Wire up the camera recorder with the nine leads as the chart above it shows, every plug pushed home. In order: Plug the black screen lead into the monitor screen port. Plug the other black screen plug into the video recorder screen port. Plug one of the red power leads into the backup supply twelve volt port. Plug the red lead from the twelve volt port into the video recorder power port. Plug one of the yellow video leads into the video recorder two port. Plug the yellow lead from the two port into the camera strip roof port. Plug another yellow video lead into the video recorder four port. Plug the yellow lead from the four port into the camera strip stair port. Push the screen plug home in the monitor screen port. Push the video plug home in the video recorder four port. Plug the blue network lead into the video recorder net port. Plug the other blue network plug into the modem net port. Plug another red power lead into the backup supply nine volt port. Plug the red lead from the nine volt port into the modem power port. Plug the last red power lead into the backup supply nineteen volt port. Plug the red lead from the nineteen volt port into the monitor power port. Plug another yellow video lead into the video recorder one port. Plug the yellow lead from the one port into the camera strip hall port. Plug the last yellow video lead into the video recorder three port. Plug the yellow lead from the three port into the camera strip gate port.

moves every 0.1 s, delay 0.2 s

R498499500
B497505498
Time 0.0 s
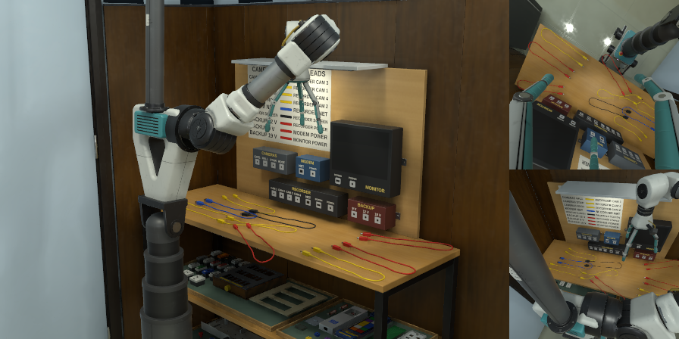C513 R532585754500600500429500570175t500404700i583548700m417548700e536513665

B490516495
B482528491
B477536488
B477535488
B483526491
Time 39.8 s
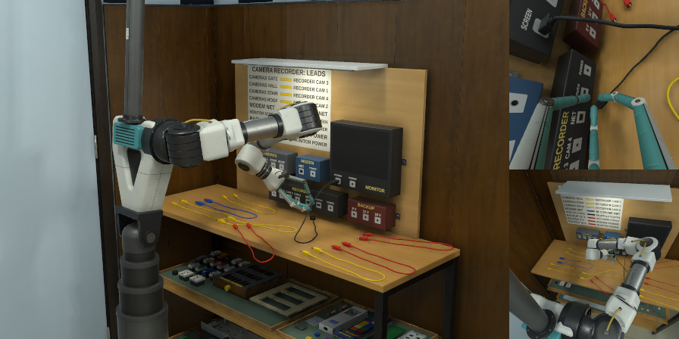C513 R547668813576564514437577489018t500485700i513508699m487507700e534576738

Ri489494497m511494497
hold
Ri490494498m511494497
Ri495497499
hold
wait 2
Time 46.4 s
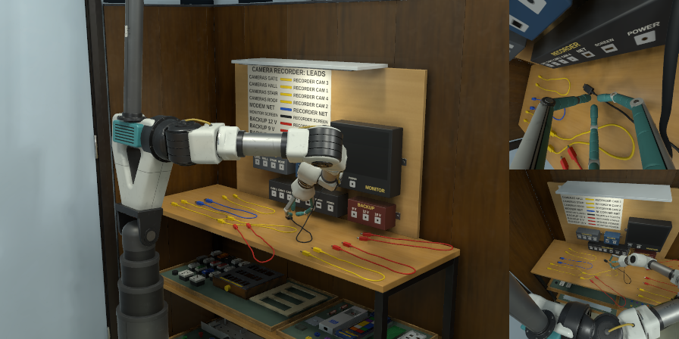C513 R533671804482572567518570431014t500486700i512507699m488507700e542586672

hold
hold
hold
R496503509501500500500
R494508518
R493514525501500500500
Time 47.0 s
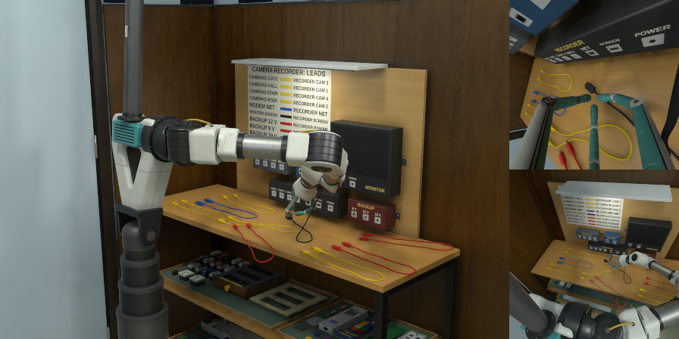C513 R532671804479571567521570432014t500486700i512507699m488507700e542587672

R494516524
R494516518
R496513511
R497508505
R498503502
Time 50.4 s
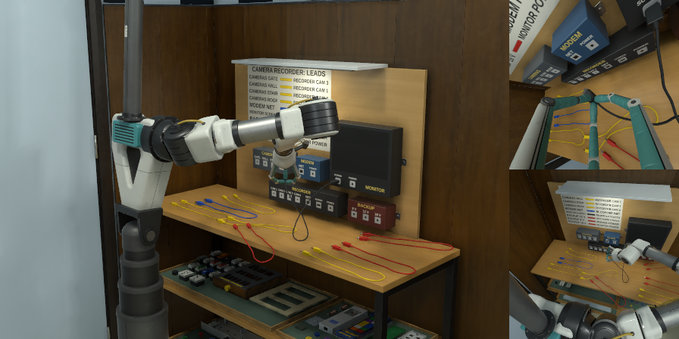C513 R526643800511570570489571430007t500486700i507503699m493503699e539565669

R506530492500524500500
R509530495500524500500
R514529501500524500500e509517535
R518527507500524500500e508515541
R523521516500522499500e507512543
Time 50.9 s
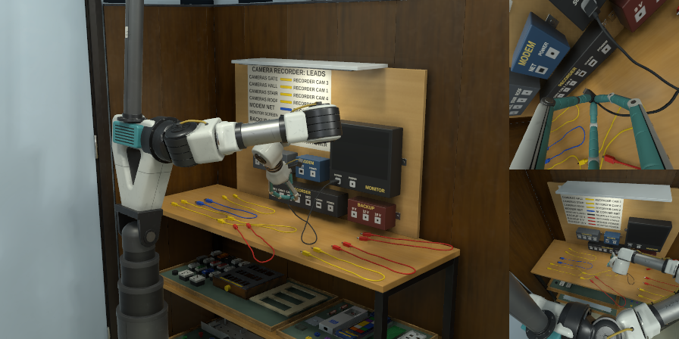C513 R531657796534571562465571438007t500486700i507503699m493503699e543571680

R526515523500519499500e504510543
R526508524500513499500e502507531
R522503521e501502518
R515501514
R509500509500500500500
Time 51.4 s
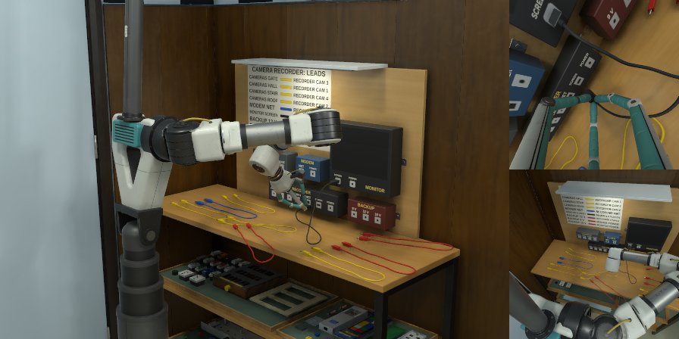C513 R543665803550571550450571451007t500486700i507503699m493503699e544575697

R504499505
hold
hold
hold
hold
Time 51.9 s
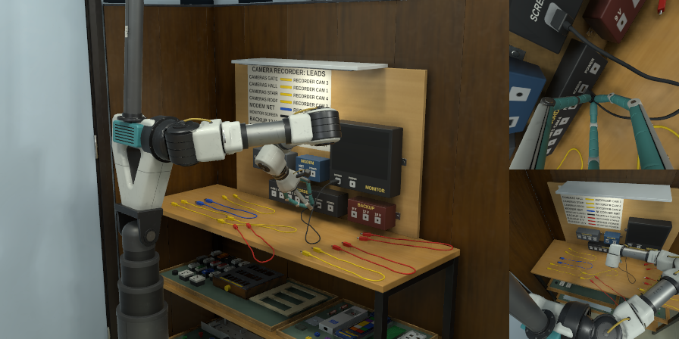C513 R547666806551571550449571451007t500486700i507503699m493503699e544575698

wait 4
R499499502499501500500
R500500503498502499500
hold
R500500502
R503498503500501500500
R506498506
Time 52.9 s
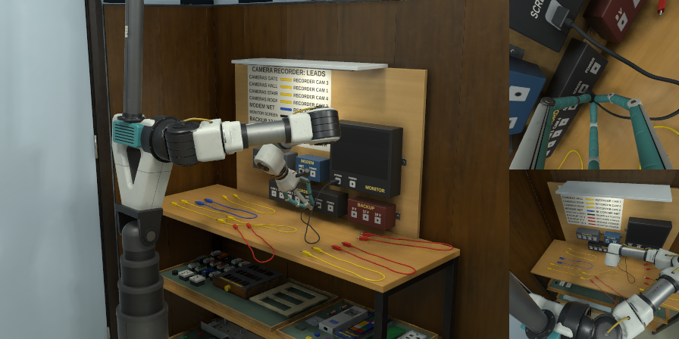C513 R547666807552571548449570450007t500486700i507503699m493503699e544575701

R509496510501501500500
R512494512502500500500
R514493514
R514493514i493492497m507492497e500497501
R512494512i493488496m507488496
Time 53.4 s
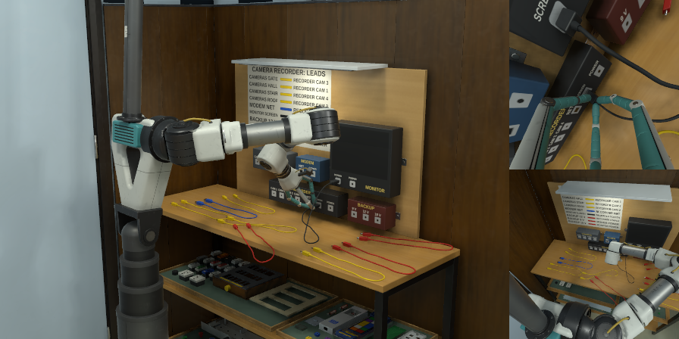C513 R550665810551571548448570451015t500486700i507512699m493512699e544575701

R510495510i495494498m505494498
hold
Ri495492499
hold
hold
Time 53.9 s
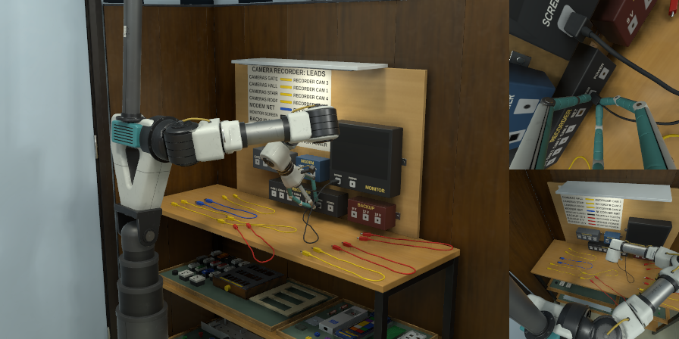C513 R551664811551572548447569451020t500486700i508516699m494516699e544574702

R504501504i502493501m496493501
R501503501i502492501m495492501
R498503498i503490501m495491501
R495501495i503489501m495490501
R490494491i504488500m495490500
R484485487501499499500i504490500m495491500e499492488
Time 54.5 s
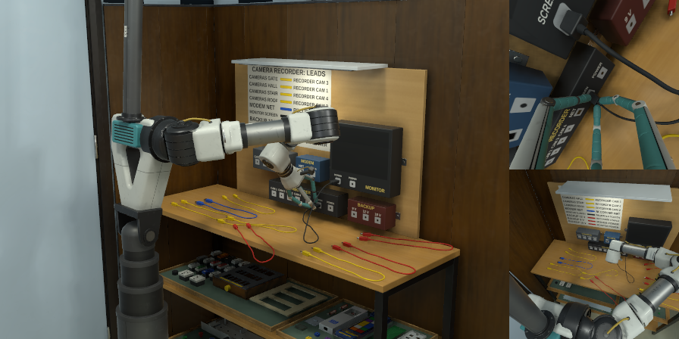C513 R551665810551571548448570452015t500486700i510510700m489509700e544575701

R479473481500495499500i502496500m498497500
R477464478500490499500i499503500m502503500
R478456477500484500500i498505500m503505500
R479451478500480500500i499504500e491482438
R480451478500478500500i500502500e487484436
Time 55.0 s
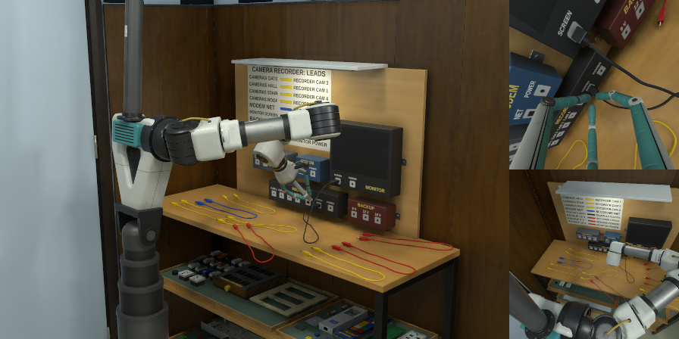C513 R543654803547570554454571447014t500486700i512505700m487505700e544569689

R477456478500477500500i500501500
R472470477500477500500
R467483476500477500500
R464498475500476500500
R464510475500476500500
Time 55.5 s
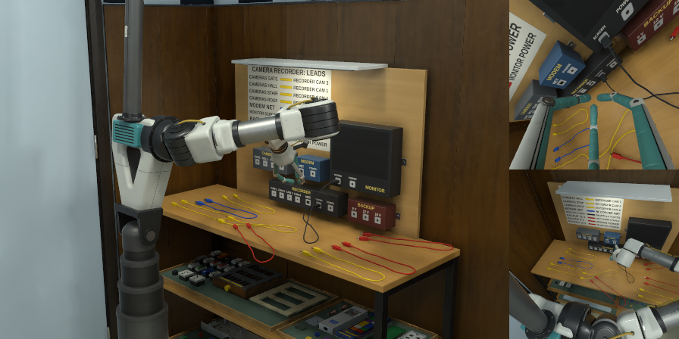C513 R532638794528570565473571435014t500486700i512507700m488506700e539565668

R464519477500477501500
R465524478500477501500e485524467
R465528480500477500500
R464531480500477500500
R462536481500477500500
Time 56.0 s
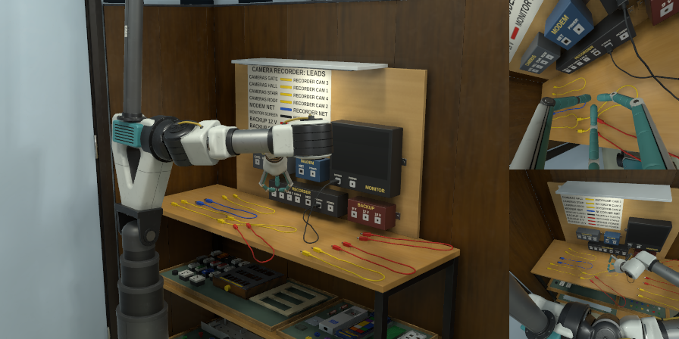C513 R514645783501571571499571429014t500486700i512507700m488506700e532576647

R463539483500479500500e493524487
R467539489500483500500e499521496
R473538496500488500500e504518507
R481532504e509509515
R488526509
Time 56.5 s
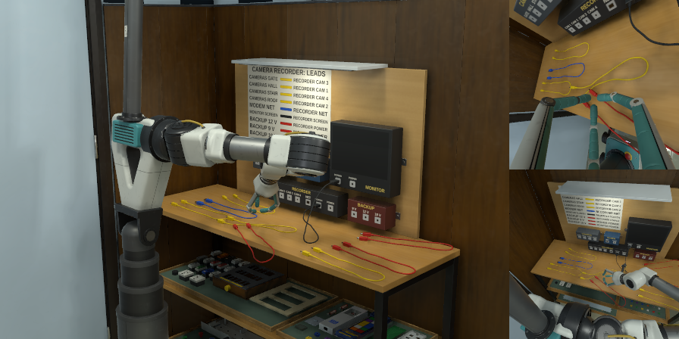C513 R498662776481571568519571432014t500486700i512507700m488506700e531585645

R492517508
R495511506
R497505503
R497502502
hold
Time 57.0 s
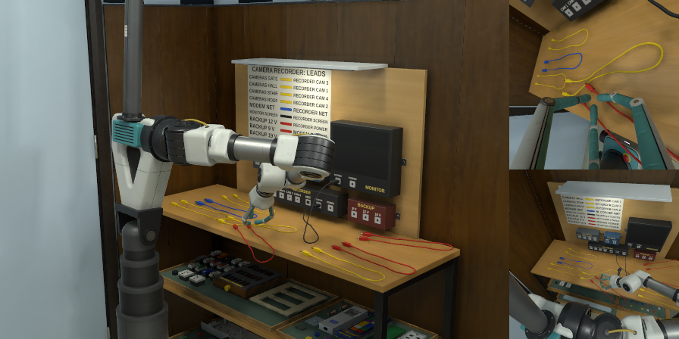C513 R495671779480571568521571433014t500486700i512507700m488506700e535586651

hold
hold
R496503510
R494507520
R493513526
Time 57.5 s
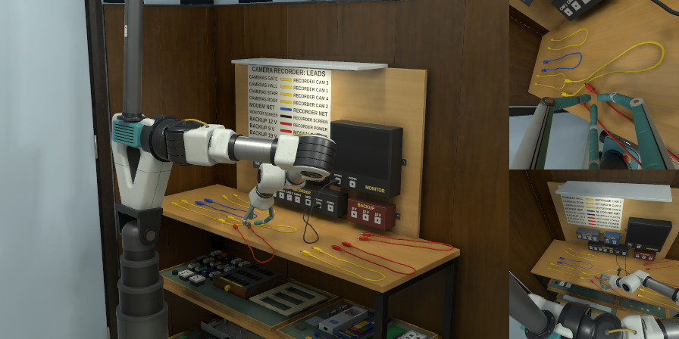C513 R495671780480571568521571433014t500486700i512507700m488506700e536586653

R493516526
R493516519
R495513512
R496508506
hold
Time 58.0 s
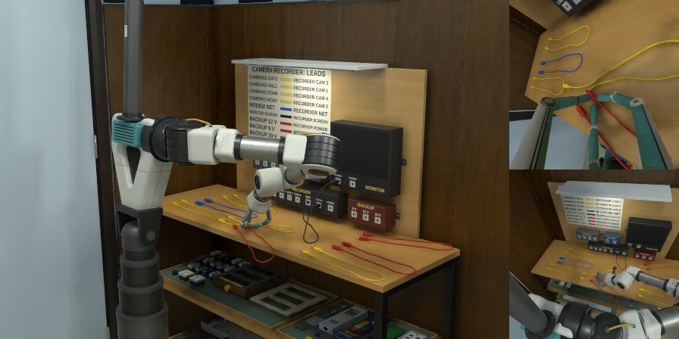C513 R493677789479571568521571432014t500486700i512507700m488506700e541588666

Rm500502500
Ri501503501
Rm499503501
Ri498501501m502501501
Ri487495496m512495497
hold
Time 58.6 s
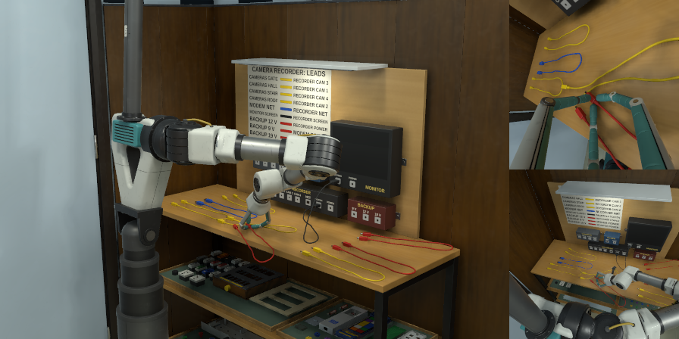C513 R493678790480570568521571433012t500486700i511505699m489505699e541589668

Ri491497497m509498497
Ri492500498m508501498
hold
hold
hold
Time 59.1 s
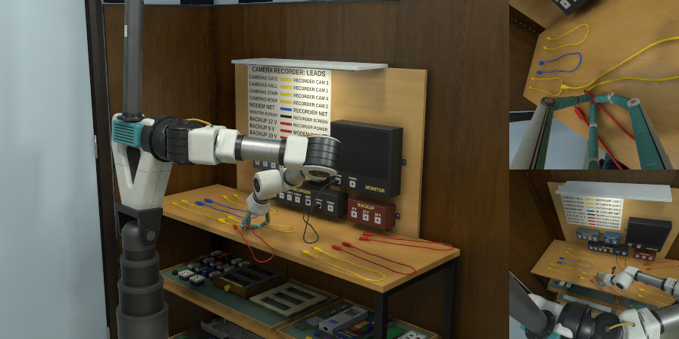C513 R493679790480571568521571433007t500486700i507503699m492503699e541590668

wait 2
R498490500e500491496
R499479499
R501466498500502500500
R505459496500504500500
R517455490500508500500
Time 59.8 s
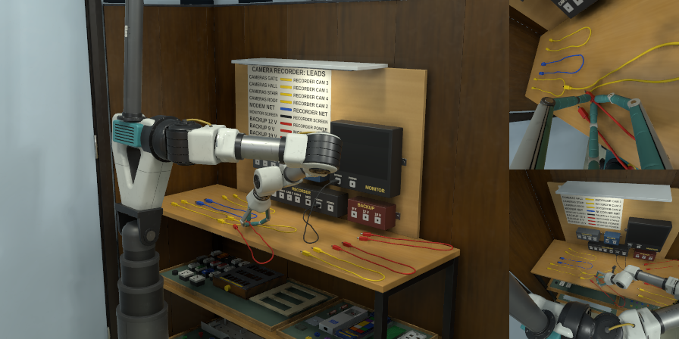C513 R493673789480571568520571432008t500486700i507504699m492504699e541586666

R529455484500511500500
R540460478500514500500
R546464475500516500500
R549469473500518500500
R550471473500520500500
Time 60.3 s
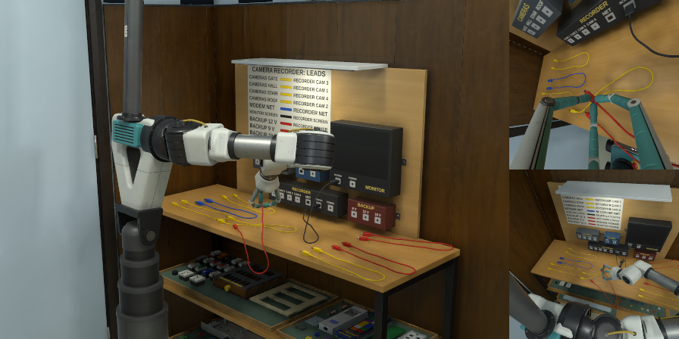C513 R506656783490571570510571430008t500486700i507504699m492504699e535583652

R551473473500521500500
R552474473500521500500
R552476473500521500500
R553478473500522500500
R554480474500522499500
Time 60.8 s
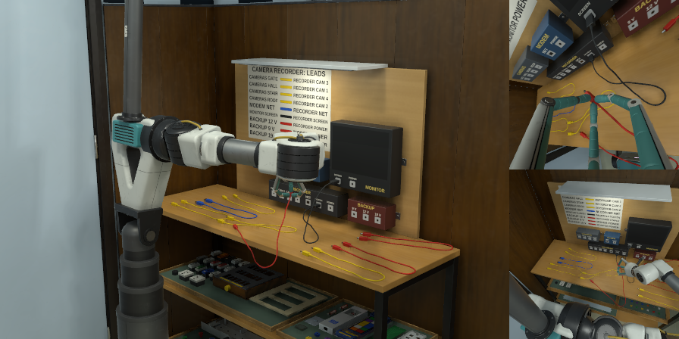C513 R533643770514571570486571431008t500486700i507504699m492504699e522585631

R555484474500521499500
R556491476500521499500
R556501478500520500500
R549520486499519500500
R539538494499518500500
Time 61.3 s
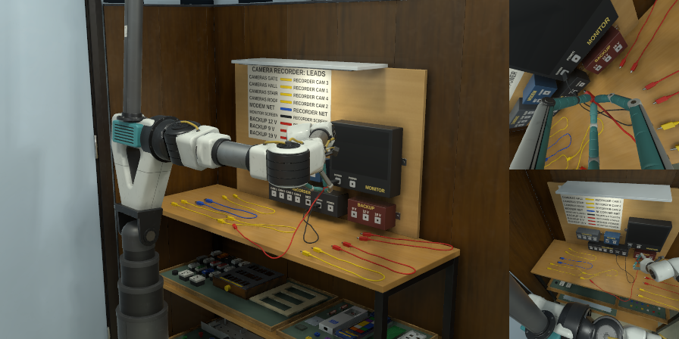C513 R560638758535570562465571439008t500486700i507504699m492504699e517586627

R527551505499516499500
R519556512500514499500
R517549518500510499500e528493534
R518539521e526492535
R520522522e522490533
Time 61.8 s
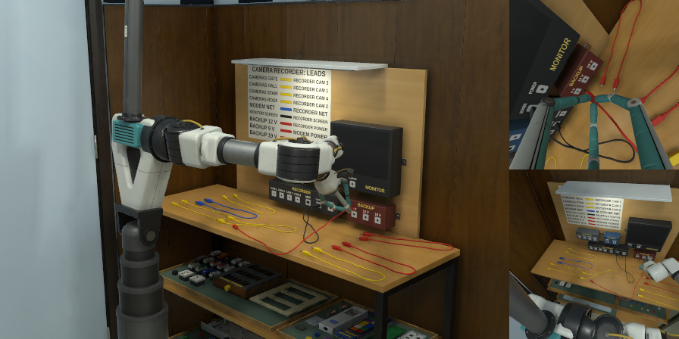C513 R575659759548571552451571448008t500486700i507504699m492504699e526585637

R519512519
R514503514
R508500509
R503499505
hold
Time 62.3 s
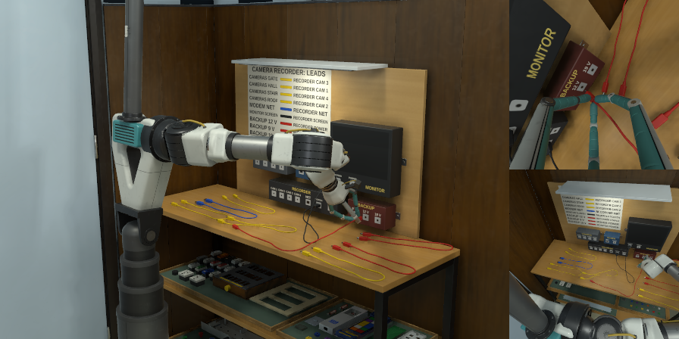C513 R583666767549571551451571449008t500486700i507504699m492504699e533582648

R500499501
hold
R499498501
hold
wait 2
R499499502499501501500
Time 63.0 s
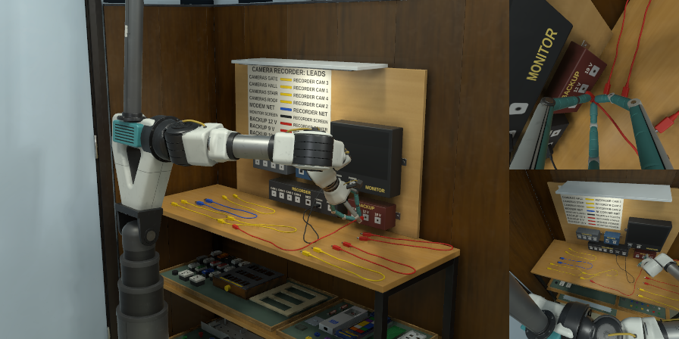C513 R583666768549571551451571449008t500486700i507504699m492504699e533582649

R500499504497502503500
R500499504497502503500
R500498504
R502498504
R505497506
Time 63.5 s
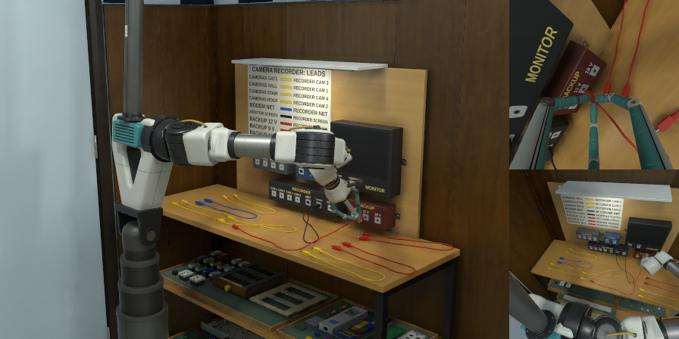C513 R584666768548573548448568448008t500486700i507504699m492504699e535581651

R508496510502502498500
R510495512503503497500
R511493512503503496500
R512494512i493492497m508494497
R510495510i493489497m508490497
